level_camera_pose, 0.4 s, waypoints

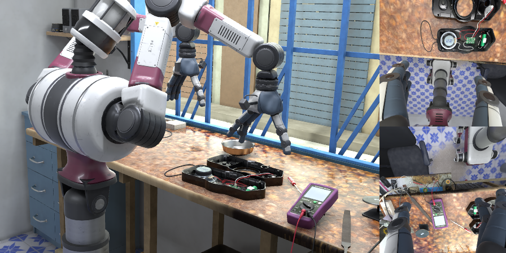R 207 343 1251, 0 100 0, -71 0 71, 126, tips 0 -76 145, 23 100 131, 0 74 147, -23 100 131. L -5 302 1660, 0 100 0, 71 0 -70, 126, tips 0 76 145, 23 -74 147, 0 -74 147, -23 -74 147. Camera 1591, 1 23 97, 100 -2 0
R552586563500600500429500571126t500500500i500500500m500500500r500500500 L499575665500600500571500430126t500500500i500500500m500500500r500500500

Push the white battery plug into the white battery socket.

R553587564t500501500i500502499r500502499
